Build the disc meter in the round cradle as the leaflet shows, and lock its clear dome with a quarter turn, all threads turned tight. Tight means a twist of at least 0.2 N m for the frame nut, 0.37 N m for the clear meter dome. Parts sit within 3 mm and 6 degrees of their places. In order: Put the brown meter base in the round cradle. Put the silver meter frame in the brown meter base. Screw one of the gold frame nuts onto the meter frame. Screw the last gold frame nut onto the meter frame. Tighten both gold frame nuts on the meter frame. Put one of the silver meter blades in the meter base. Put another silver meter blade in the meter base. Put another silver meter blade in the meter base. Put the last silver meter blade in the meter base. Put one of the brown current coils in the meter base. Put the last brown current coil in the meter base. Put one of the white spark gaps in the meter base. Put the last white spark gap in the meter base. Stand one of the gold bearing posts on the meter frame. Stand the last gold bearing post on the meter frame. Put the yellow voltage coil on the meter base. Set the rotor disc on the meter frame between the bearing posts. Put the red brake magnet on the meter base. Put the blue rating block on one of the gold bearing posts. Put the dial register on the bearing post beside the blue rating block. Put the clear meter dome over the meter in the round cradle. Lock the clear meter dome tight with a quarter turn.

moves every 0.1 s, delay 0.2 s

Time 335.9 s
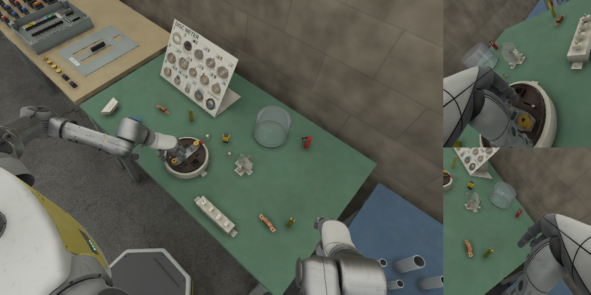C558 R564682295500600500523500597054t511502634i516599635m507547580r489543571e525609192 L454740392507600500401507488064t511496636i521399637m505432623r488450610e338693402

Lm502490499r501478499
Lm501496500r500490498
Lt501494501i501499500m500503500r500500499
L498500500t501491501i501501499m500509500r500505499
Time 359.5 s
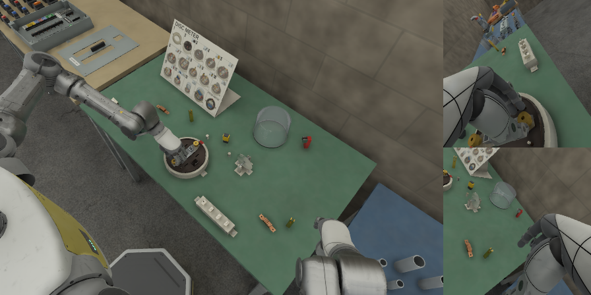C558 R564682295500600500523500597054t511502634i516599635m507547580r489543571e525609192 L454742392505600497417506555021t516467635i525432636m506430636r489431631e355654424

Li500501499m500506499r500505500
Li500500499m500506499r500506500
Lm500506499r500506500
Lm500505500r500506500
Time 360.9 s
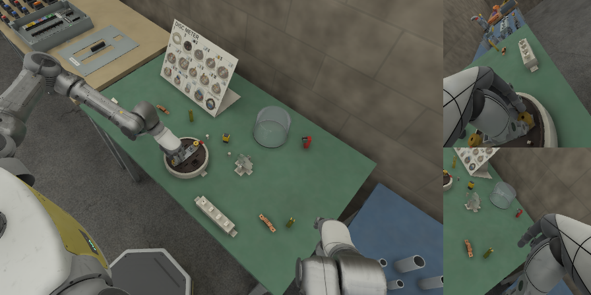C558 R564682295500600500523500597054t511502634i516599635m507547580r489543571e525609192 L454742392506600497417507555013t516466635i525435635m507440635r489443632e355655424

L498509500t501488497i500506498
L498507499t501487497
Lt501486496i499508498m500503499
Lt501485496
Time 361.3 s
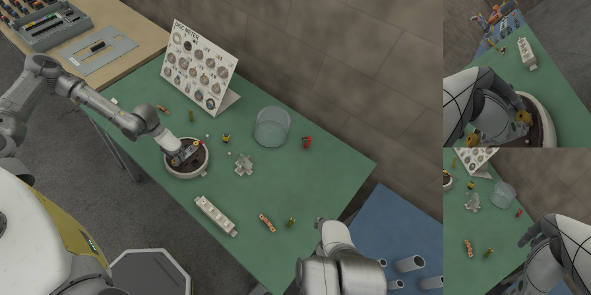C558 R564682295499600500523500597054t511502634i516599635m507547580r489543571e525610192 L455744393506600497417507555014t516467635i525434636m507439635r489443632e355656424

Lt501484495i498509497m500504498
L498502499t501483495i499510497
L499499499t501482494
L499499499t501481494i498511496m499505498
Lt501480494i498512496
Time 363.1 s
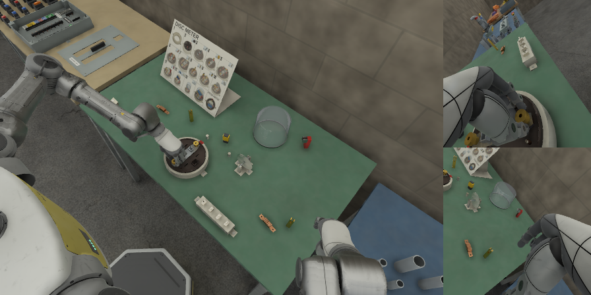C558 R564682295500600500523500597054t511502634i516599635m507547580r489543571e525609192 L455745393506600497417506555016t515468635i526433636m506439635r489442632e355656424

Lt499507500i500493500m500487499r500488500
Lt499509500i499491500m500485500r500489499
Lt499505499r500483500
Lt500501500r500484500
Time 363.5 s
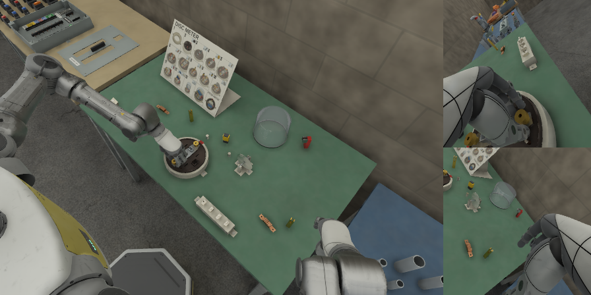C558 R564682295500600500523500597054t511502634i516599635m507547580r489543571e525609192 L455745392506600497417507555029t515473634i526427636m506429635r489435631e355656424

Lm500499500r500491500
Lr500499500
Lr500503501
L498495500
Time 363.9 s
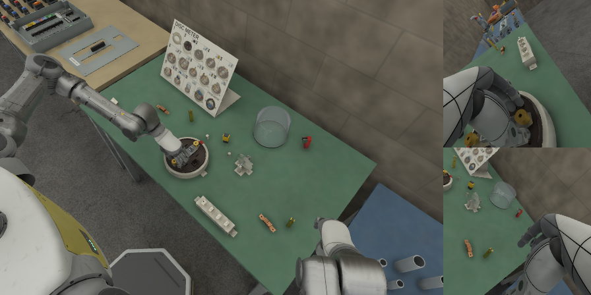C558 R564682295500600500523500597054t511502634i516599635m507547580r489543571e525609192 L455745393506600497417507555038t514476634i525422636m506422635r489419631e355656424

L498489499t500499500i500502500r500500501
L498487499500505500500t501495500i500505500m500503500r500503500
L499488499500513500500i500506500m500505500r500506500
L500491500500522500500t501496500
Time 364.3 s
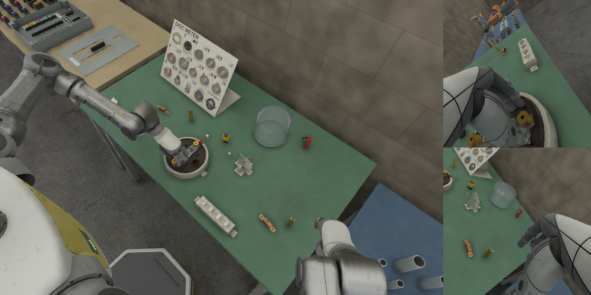C558 R564682295500600500523500597054t511502634i516599635m507547580r489543571e525609192 L454742392506600497417506556037t514476634i525423636m506422635r489421632e354655424

L500494499500529501500m501500500
L500498498500531501500t501493499i499504499m500501500
L500503498499531500500t500499500i500500499m500502500
L499505499499522500500i500499500
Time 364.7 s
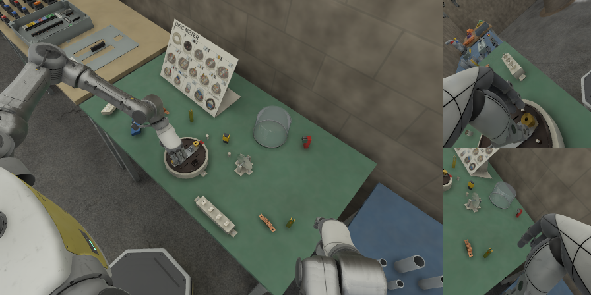C558 R564682295500600500523500597054t511502634i516599635m507547580r489543571e525609192 L454739393504600496441506580028t515471634i525428636m507426635r489427632e362648426

L499503499499510500500
hold
Lt500501500
hold
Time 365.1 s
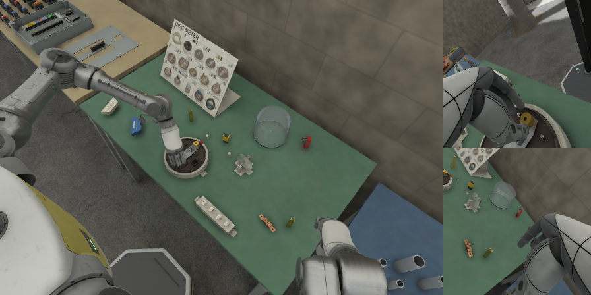C558 R564682295500600500523500597054t511502634i516599635m507547580r489543571e525609192 L455741392503600494463507593026t515470634i525428636m506428635r489427632e369652426

L498501500501500501500
L498503500
L499503499
L499502500
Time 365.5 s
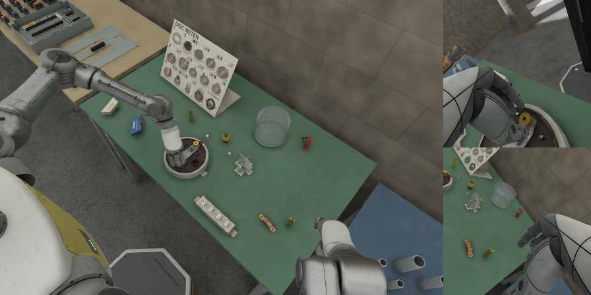C558 R564682295500600500523500597054t511502634i516599635m507547580r489543571e525609192 L454741392502600494463506593026t515470634i525428636m506428635r489427632e370652426

L498501500
hold
Lt500498500i500503500m500502500r500503500
Lt501495500i500506500m500505500r500506500
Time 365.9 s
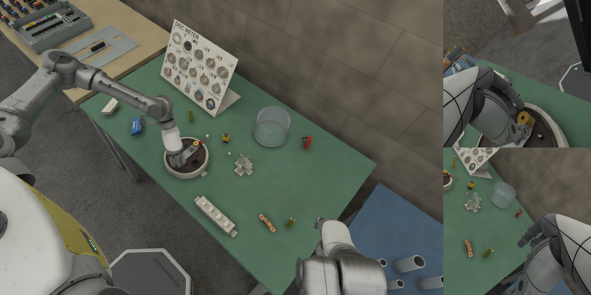C558 R564682295500600500523500597054t511502634i516599635m507547580r489543571e525609192 L454742392502600494463506593026t515470634i525428636m506428635r489427632e370653425

Lr500506500
Lt501495500i500506500m500505500r500506499
Lt500501500i500506500m500505500r500506499
Lt500501500i500501500m500505500r500506500
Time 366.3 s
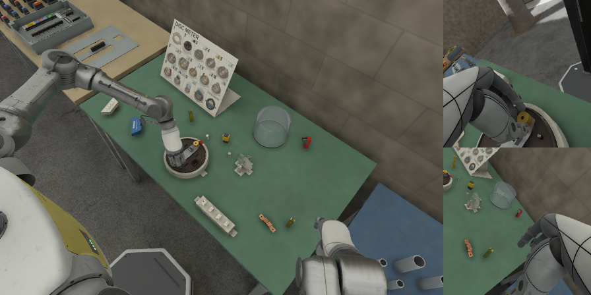C558 R564682295500600500523500597054t511502634i516599635m507547580r489543571e525609192 L454742392502600494463506593018t516467634i525433636m506433635r489433632e370653425

Lm500505500
Lm500505500r500505500
Lm500505500r500506500
Lt500498500i500502500m500501500r500503500
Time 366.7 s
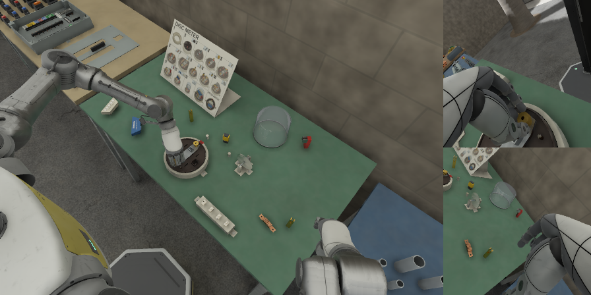C558 R564682295500600500523500597054t511502634i516599635m507547580r489543571e525609192 L454742392502600494463506593016t516468635i525434636m506438635r489439632e370653425

Lt502480494i498511496m500505497
Lt504465486i497520492m500509495
Lt503473489i498515494m500509495
Lt502480492i499511496m499507496
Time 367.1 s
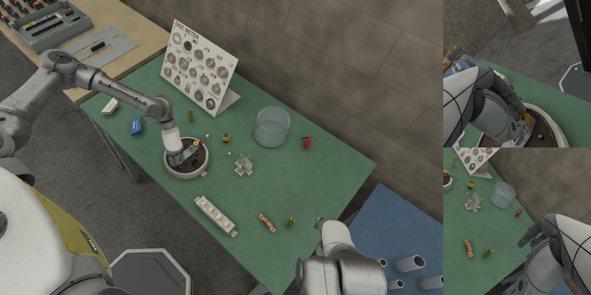C558 R564682295500600500523500597054t511502634i516599635m507547580r489543571e525609192 L455742392502600494463506593007t517462633i524439635m506440636r489443632e370653425

L498502499t502480491i498511495
L498503499t502479491i498512495m499507496
L498505499t502478490
L498507499t502477490i498513495m500507497
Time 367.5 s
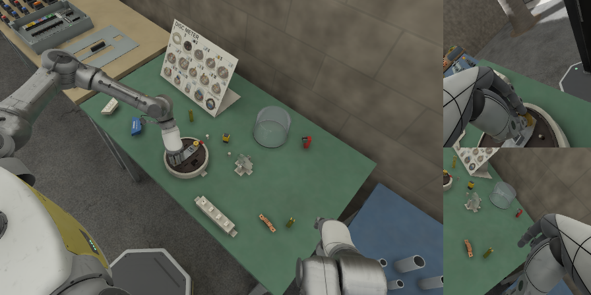C558 R564682295500600500523500597054t511502634i516599635m507547580r489543571e525609192 L455742392502600494463506593002t517459633i525440634m506441634r489443632e370653425

L498509499t502476489i498513494
L498510499t502475488i497514494
L498512500t503474487m500507496
L498513500t503473487i497515494
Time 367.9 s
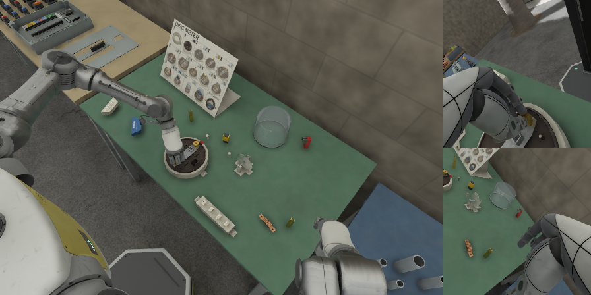C558 R564682295500600500523500597054t511502634i516599635m507547580r489543571e525609192 L455742392503600495463506593002t517459633i525440634m506442634r489443632e370653425

L498514500t503472486i497516493m500508496
Lt503471486
Lt503470485
Lt503469484i498517492
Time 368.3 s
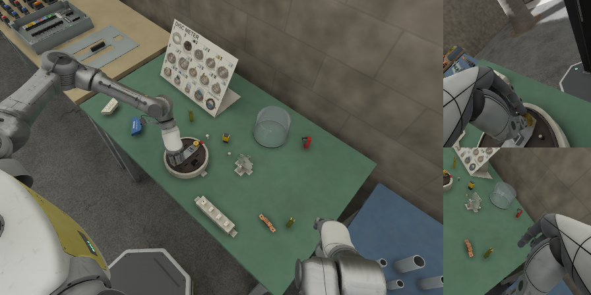C558 R564682295500600500523500597054t511502634i516599635m507547580r489543571e526610192 L455742392502600494463506593002t517459632i524440634m505442634r489443632e370654425

Lt504468483i498518491m501509495
L498514499500502500500t504467483
L497514499500509500500t504467482
L496514498500516500500t504466482
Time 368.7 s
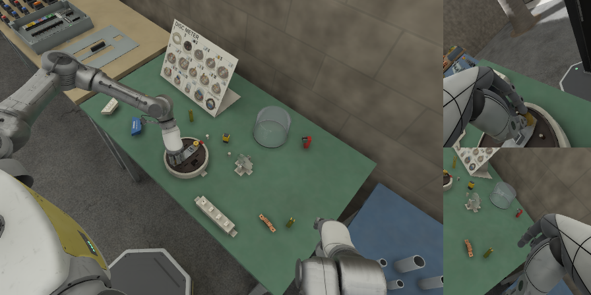C558 R564682295500600500523500597054t511502634i516599635m507547580r489543571e526610192 L455742393503600494464506593000t517458632i528441634m506445633r489443632e371654425

L496514498500519500500t504466481i492518492m499507496
L496514498500519500500t504466481
L497514499500519500500t504466481e522508495
L499514499501519500500t504466481i500522490m500502499
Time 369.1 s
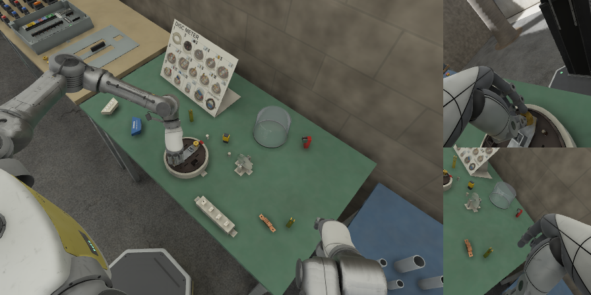C558 R564682295500600500523500597054t511502634i516599635m507547580r489543571e526610192 L455742392501600494485507599000t517458632i524439634m506449630r489443632e376655425

L500514499501520500500t504466481
L500514499501520500500t504466481
L500514499501519499500t504466481
L500514499500519499500t504466481
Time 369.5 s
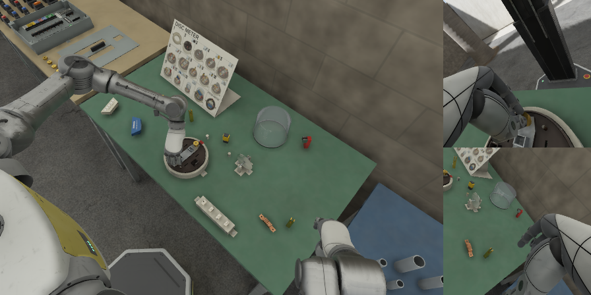C558 R564682295500600500523500597054t511502634i516599635m507547580r489543571e526610193 L454742392499600493514507599000t517458632i520438634m506450630r489443632e384656423

L500514499500520499500t504466481
L500514499501520499500t504466481e522505493
L500514498501519499500t504466481
L500514499501519499500t504466481
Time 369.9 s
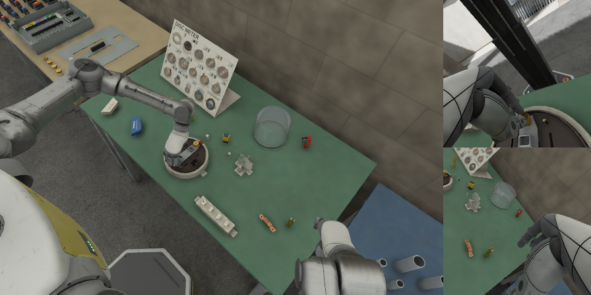C558 R564682295500600500523500597054t511502634i516599635m507547580r489543571e526610192 L454742392497600494542507591000t517458632i520438634m506450630r489443632e391657421

L500514499501520499500t504466481
L500514499500518499500t504466481
L500514499500511499500t504466481
Lt504466481
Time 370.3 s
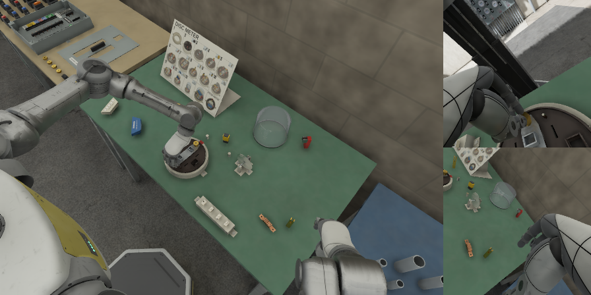C558 R564682295500600500523500597054t511502634i516599635m507547580r489543571e526610192 L454742392495600495565507575000t517458632i520438634m506450630r489443632e399656419

Lt504466481
Lt504466481
L499512499t504467482m500501499
L499507499t502478490i502516494m500495502r500496500
L499501499t499498499i503502499m500488503r500491500
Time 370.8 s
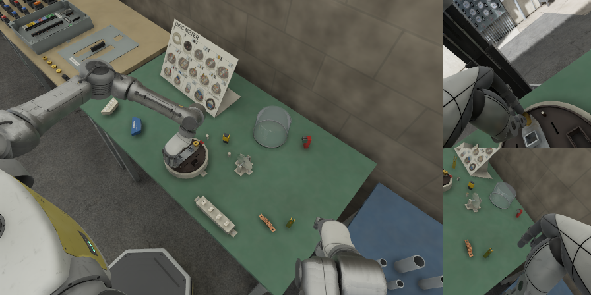C558 R564682295500600500523500597054t511502634i516599635m507547580r489543571e526610192 L454742392494600495570507571000t517457632i520438634m506450630r489443632e401656418

L499499499t498512502i503492501m500482504r500489499
L498497499t497515503i502490501m500484503r500490500
L497491499501499499500t497516503i502489502m500487503r500492500
L498487499500495499500t499507501i501496500m500495501e498491503
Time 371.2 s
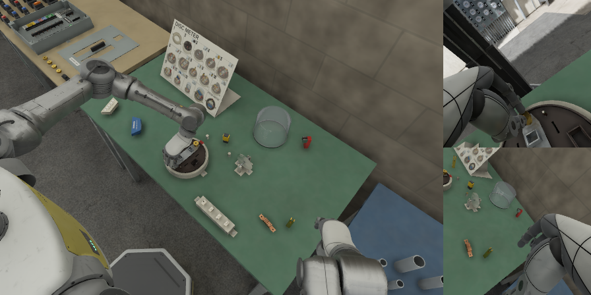C558 R565682295499600500523500597054t511502634i516599635m507547580r489543571e525610192 L455742392495600495570507571004t517458632i523437634m506439633r489435631e401656419

L499489500500484499500t500501500r500498500e491493505
L499492500500474500500t500498500i500501500e481496507
L498494501500469500500i500501500e475497508
L497495501499468500500m500501500e472498508
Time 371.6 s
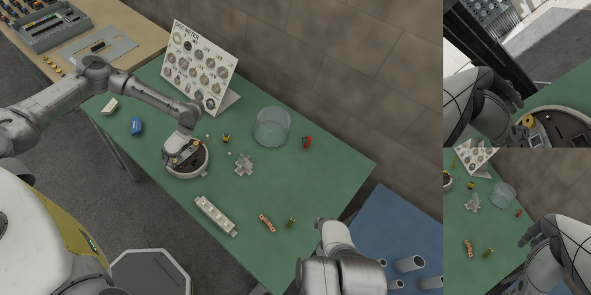C558 R564682295500600500523500597054t511502634i516599635m507547580r489543571e525609192 L455738392496600496562506578029t515472634i525428635m506428635r489428631e397653420

L498498501499468499500e470500507
L498502500500468499500
L498505500500468499500
L498505500499468499500e471501503
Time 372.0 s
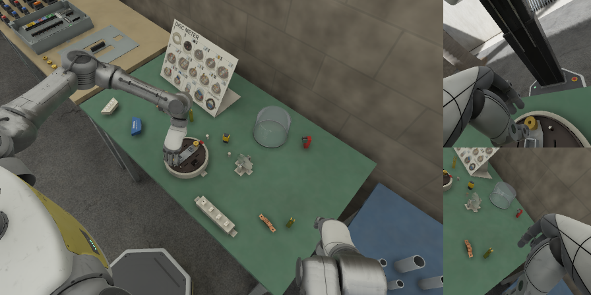C558 R564682295499600500523500597054t511502634i516599635m507547580r489543571e525609192 L455736392498600494520506598026t515470635i525428635m506428635r489428631e385651424

L498506500499468499500e472497503
L498506500500468499500
L498507500500469499500
L498506500500474499500
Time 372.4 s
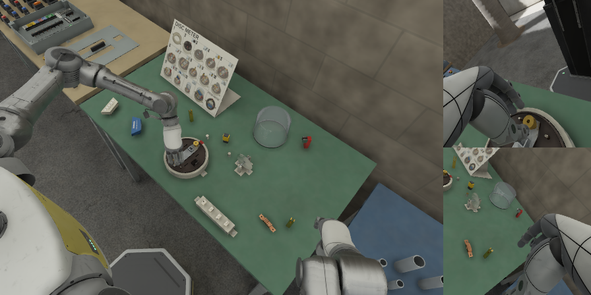C558 R564682295500600500523500597054t511502634i516599635m507547580r489543571e525609192 L455738392501600494473506596026t515470635i525428635m506429635r489428631e373650426

L498504499500485499500
hold
hold
hold
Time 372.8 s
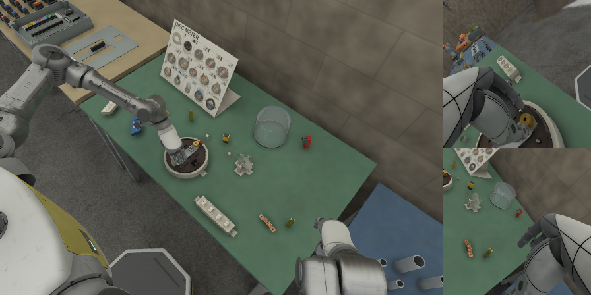C558 R564682295500600500523500597054t511502634i516599635m507547580r489543571e525609192 L454740392503600495441506581026t515470635i525428635m506429635r489428631e364649426

L498502500
L498504500
L498504500
L499502500
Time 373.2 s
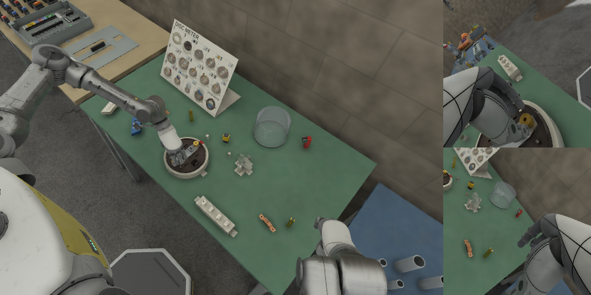C558 R564682295500600500523500597054t511502634i516599635m507547580r489543571e525610192 L454741392504600495441506580026t515470635i525428635m506429635r489428631e364649426

hold
hold
Lt500497500i500501500m500502500r500502500
L498500499t501494500i500504500m500505500r500505500
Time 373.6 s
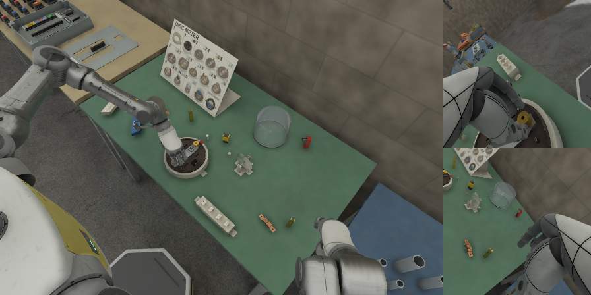C558 R564682295500600500523500597054t511502634i516599635m507547580r489543571e525610192 L454742393504600495441506580026t515470635i525428635m506429635r489428631e364650426

hold
Lt500499500i500504500m500505500r500505500
Li500504500m500505500r500505500
Li500504500m500505500r500505500
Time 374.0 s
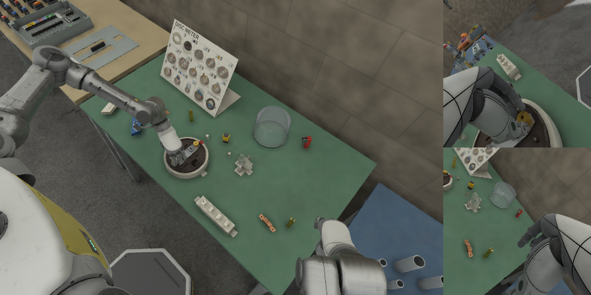C558 R564682295500600500523500597054t511502634i516599635m507547580r489543571e525610192 L454742392504600495441506580018t516467635i525432635m506433635r489432631e364650426

Li500499500m500505500r500505500
L499500500t500498500i500501500m500501500r500505500
Lt501490498i499504499m500501499
Lt501489498i499506499m500502499
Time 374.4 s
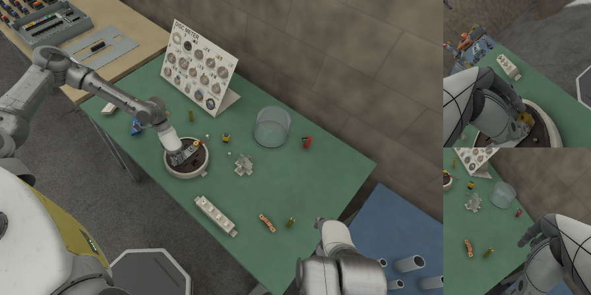C558 R564682295500600500523500597054t511502634i516599635m507547580r489543571e525610192 L454742392504600495441506580016t515468635i525434635m506438636r489438631e364650426

Lm500503499r500502500
L499502500t501491498r500501500
L499504499t501492498
L499505499t501492497
L498506500t501491497
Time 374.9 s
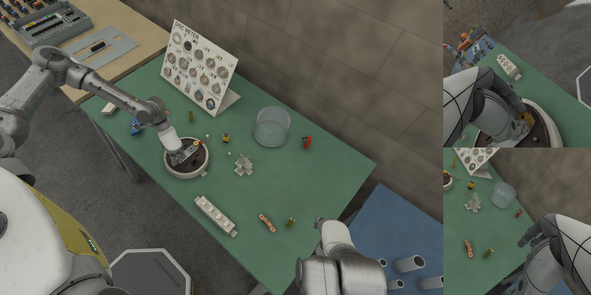C558 R564682295500600500523500597054t511502634i516599635m507547580r489543571e525610192 L454742393504600495441506580013t516465635i525434636m506438635r489442631e364650426

L498507500t501491497m500501499
L498508500t501490497i499506498
L498509500t501488497i499507498
L498507500t501487497m500502500
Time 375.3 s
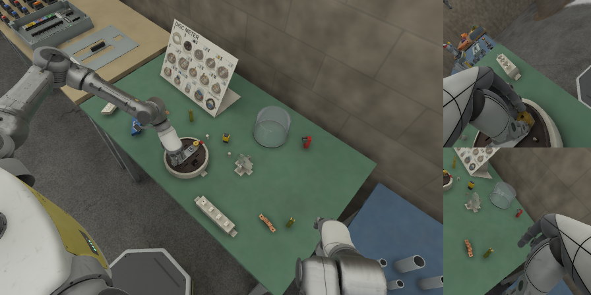C558 R564682295500600500523500597054t511502634i516599635m507547580r489543571e525610192 L454743392504600495441506580014t516466634i525434636m506439635r489442631e364651426

Lt501487497i499509497
Lt501485496
Lt501484496i499510497m500503499
Lt501483495i498511497
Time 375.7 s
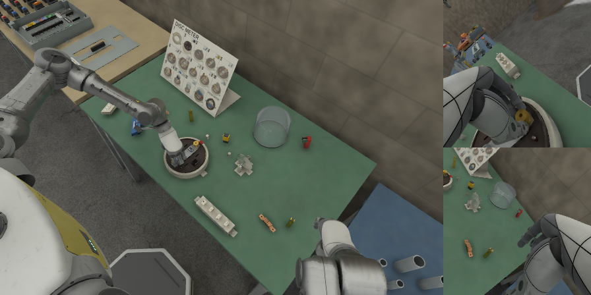C558 R564682295500600500523500597054t511502634i516599635m507547580r489543571e525610192 L455744393504600496441506580014t516466634i525434636m506439635r489442631e365652426

L499500500500500500500t501482495
Lt501481494i498512496
Lt501480493i498513495m500503498
Lt501480493i498515494m500504498
Lt501479493
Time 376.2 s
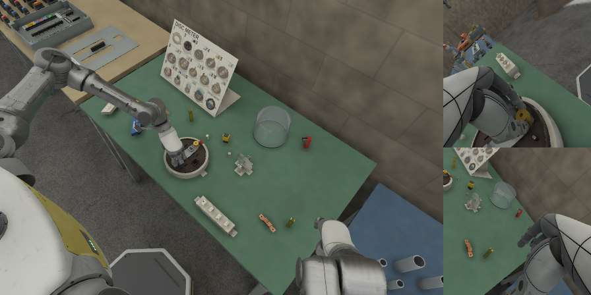C558 R564682295500600500523500597054t511502634i516599635m507547580r489543571e525610192 L455744393504600496441506581013t516465634i525433636m506439635r489442631e365652426

L499499499t501479492i497516494
Lt502478492i496517494
Lt502476492
Lt502475491i497518493m500504498
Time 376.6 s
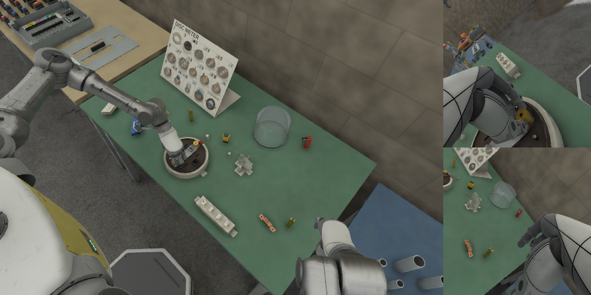C558 R564682295500600500523500597054t511502634i516599635m507547580r489543571e525610192 L455744393504600496441506581012t516464634i526433636m506440635r489442631e365652426

Lt501481494i498514495m500503499
Lt500494498i500505499m500501500
Lt500501500i500499500m500499500
Lr500499500
Lt500501500i499499500m500499500r500498500
Lm500499500r500498500
Lt500502500i500497500m500496500r500496500
Lt499506499i500494499m500489500r500491500
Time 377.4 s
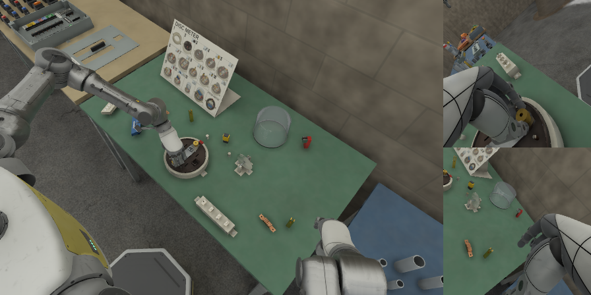C558 R564682295500600500523500597054t511502634i516599635m507547580r489543571e525610192 L455744393504600496441506581016t516467634i525431636m506439635r489441631e365652426

Lt499509499i500491499m500484500r500490500
Lt499508500r500486500
Li500497500m500494500r500489500
hold
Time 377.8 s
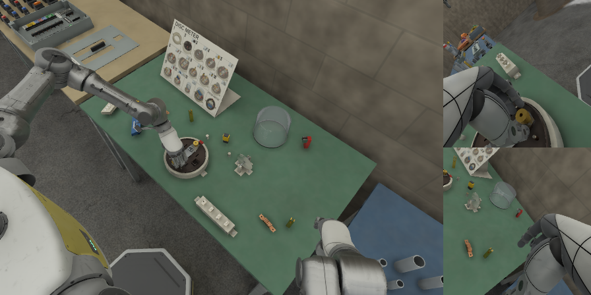C558 R564682295500600500523500597054t511502634i516599635m507547580r489543571e525610192 L455744392504600496441506581033t515473634i525424635m506425635r489431631e365652426

L498499500
L497497500
L497494499t501497500i500501500m500501500r500502500
L497491499499499501500t501494500i500505500m500504500r500505500
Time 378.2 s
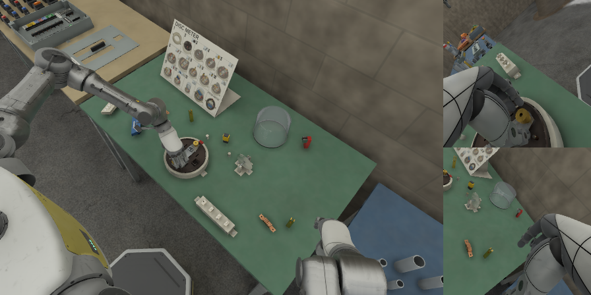C558 R564682295500600500523500597054t511502634i516599635m507547580r489543571e525610192 L455744393504600496441506581039t514477634i525422635m506422635r489422631e365652426

L498491499
L499494499500500500500i500505500m500504500r500504500
L499497500t500497499i500502499m501500500
Lt501488497i499506498m500503499
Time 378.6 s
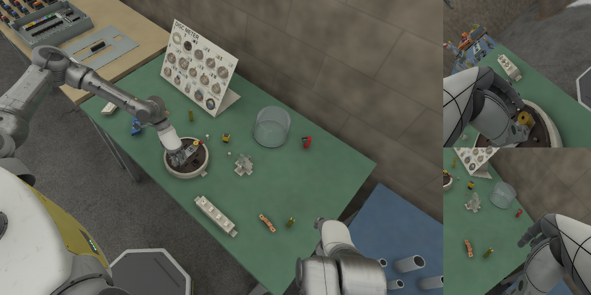C558 R564682295500600500523500597054t511502634i516599635m507547580r489543571e525610192 L454741392503600495440506580029t515471634i525427635m506426635r489427631e364650426

Lt500500501i500500501m500502500
L499500499t500495499i500503500
L500502499t499506501i500497501m500499501
L500503498i500499500m500500501
